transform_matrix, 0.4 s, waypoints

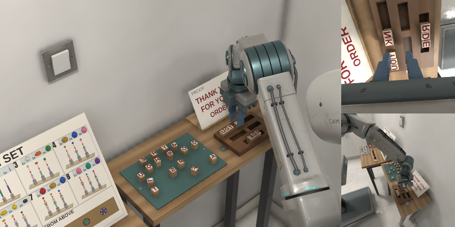R 591 -341 61, 0 0 -100, -100 9 0, 27. Base. Camera -171 533 1056, 59 -48 -64, -65 -76 -3
matrix: -0.093 -0.996 -0.003 0.591 -0.996 0.093 -0.003 -0.341 0.003 0.003 -1.000 0.061; gripper: 0.027
base: 0.000 0.000 0.000

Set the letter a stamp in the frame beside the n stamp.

matrix: -0.211 -0.977 -0.009 0.554 -0.977 0.211 -0.001 -0.224 0.003 0.009 -1.000 0.056
